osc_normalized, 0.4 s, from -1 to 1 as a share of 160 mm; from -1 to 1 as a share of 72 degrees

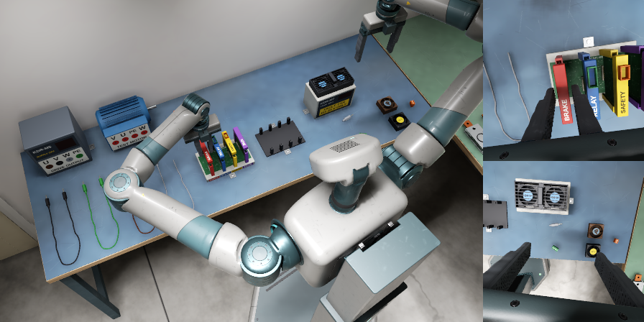R 442 -495 355, 0 0 -100, -27 -96 0, 107. L 586 115 114, 0 -1 -100, -19 -98 1, 28. Base. Camera -218 449 1478, 44 -26 -86, -56 -83 -3

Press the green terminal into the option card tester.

[-0.135, 0.068, -0.378, 0.001, 0.002, -0.367, 0.38, -0.009, 0.252, 0.329, 0.000, 0.000, 0.000, 0.56, 0.000, 0.000, 0.000]
